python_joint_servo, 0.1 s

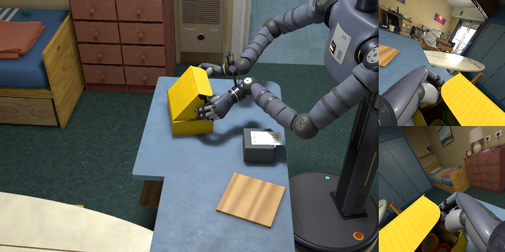R joints 38 43 -65 102 -19 -72 158, 636 -236 113, 83 30 -47, 37 -93 7, 5, tips 15 37 124, 23 59 127, 5 55 125, -11 45 118, -27 52 109. L joints 43 3 -70 79 -30 -87 155, 645 -18 119, 84 -30 -45, -37 -93 -7, 0, tips 14 -41 124, 22 -55 126, 3 -53 124, -12 -44 119, -27 -50 110. Torso joints 751. Base. Camera 880 1428 1236, -10 -77 -63, -99 15 -2
right.servo_j([0.664, 0.751, -1.131, 1.789, -0.326, -1.254, 2.759])
right.gripper.move(0.005)
right.move_thumb(0.015, 0.037, 0.124)
right.move_index(0.023, 0.059, 0.127)
right.move_middle(0.005, 0.055, 0.125)
right.move_ring(-0.011, 0.045, 0.118)
right.move_little(-0.027, 0.052, 0.109)
left.servo_j([0.753, 0.058, -1.227, 1.386, -0.524, -1.515, 2.714])
left.gripper.move(0.000)
left.move_thumb(0.014, -0.041, 0.124)
left.move_index(0.022, -0.055, 0.126)
left.move_middle(0.003, -0.053, 0.124)
left.move_ring(-0.012, -0.044, 0.119)
left.move_little(-0.027, -0.050, 0.110)
torso.move(0.751)
base.move(0.000, 0.000, 0.000)

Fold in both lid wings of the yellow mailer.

right.servo_j([0.605, 0.802, -1.076, 1.862, -0.300, -1.227, 2.698])
right.gripper.move(0.028)
right.move_thumb(0.015, 0.022, 0.124)
right.move_index(0.021, 0.075, 0.125)
right.move_middle(0.005, 0.068, 0.125)
right.move_ring(-0.012, 0.066, 0.121)
right.move_little(-0.027, 0.070, 0.109)
left.servo_j([0.754, 0.061, -1.225, 1.380, -0.492, -1.495, 2.689])
left.move_thumb(0.014, -0.079, 0.102)
left.move_index(0.018, -0.023, 0.108)
left.move_middle(0.004, -0.045, 0.120)
left.move_little(-0.027, -0.051, 0.110)
base.move(0.000, 0.000, -0.001)
